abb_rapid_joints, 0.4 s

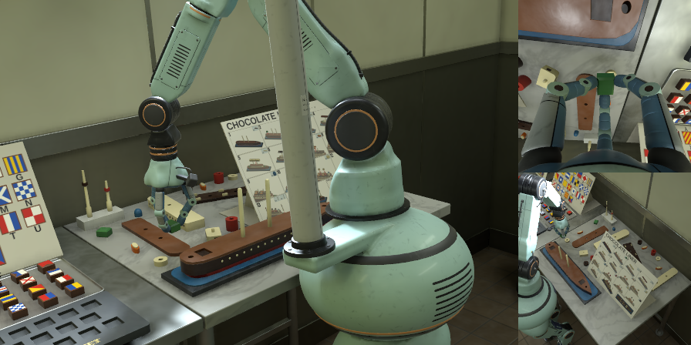R joints -34 24 121 -7 29 -25, 337 235 928, 2 0 -100, 41 91 1, 26, tips 0 -20 146, 20 12 148, -17 10 147. Torso joints 304. Base. Camera -785 879 1430, 74 -60 -30, -64 -76 -6
MoveAbsJ [-34.2,24.2,121.3,-7.4,29.0,-25.1], vmax, fine, tool0;
g_MoveTo 25.9;
Set_thumb [0.0,-20.1,146.3];
Set_index [20.1,12.4,148.2];
Set_middle [-16.5,9.7,146.6];
Set_torso [303.6];
Set_base [0.0,0.0,0.0];

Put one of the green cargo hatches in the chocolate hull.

MoveAbsJ [-40.1,19.3,135.2,-10.8,21.0,-10.4], vmax, fine, tool0;
g_MoveTo 11.4;
Set_thumb [0.0,-16.3,144.8];
Set_index [16.2,9.3,146.6];
Set_middle [-12.7,7.5,144.9];
